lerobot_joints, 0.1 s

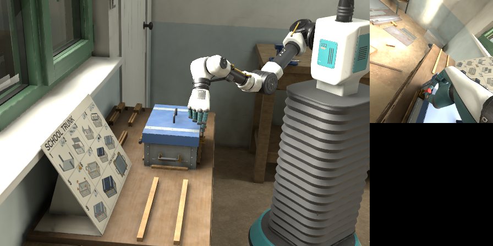R joints 56 -10 64 19 -90 -39, 660 -64 161, 0 1 -100, 65 76 1, 2, tips 16 35 124, 16 58 125, 7 45 63, -10 43 55, -22 42 51. Torso joints 311. Base. Camera 1562 1045 765, -55 -74 -38, -81 58 4
{"j1.pos": 56.4, "j2.pos": -9.6, "j3.pos": 64.4, "j4.pos": 19.3, "j5.pos": -89.6, "j6.pos": -38.6, "grip.pos": 2, "thumb_x.pos": 16.4, "thumb_y.pos": 34.6, "thumb_z.pos": 123.7, "index_x.pos": 15.8, "index_y.pos": 57.5, "index_z.pos": 125.3, "middle_x.pos": 6.6, "middle_y.pos": 45.2, "middle_z.pos": 63.2, "ring_x.pos": -10.0, "ring_y.pos": 43.3, "ring_z.pos": 55.4, "little_x.pos": -22.0, "little_y.pos": 42.4, "little_z.pos": 50.6, "t1.pos": 311.2, "forward.pos": 0.0, "left.pos": 0.0, "turn_left.pos": 0.0}

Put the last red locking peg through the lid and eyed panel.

{"j1.pos": 55.9, "j2.pos": -9.6, "j3.pos": 64.3, "j4.pos": 19.3, "j5.pos": -89.0, "j6.pos": -38.9, "grip.pos": 0, "thumb_x.pos": 18.1, "thumb_y.pos": 48.3, "thumb_z.pos": 119.0, "index_x.pos": 18.8, "index_y.pos": 43.5, "index_z.pos": 120.3, "middle_x.pos": 6.6, "middle_y.pos": 45.2, "middle_z.pos": 63.0, "ring_x.pos": -10.2, "ring_y.pos": 43.6, "ring_z.pos": 55.3, "little_x.pos": -21.6, "little_y.pos": 42.4, "little_z.pos": 50.6, "t1.pos": 311.3, "forward.pos": 0.0, "left.pos": 0.0, "turn_left.pos": 0.0}
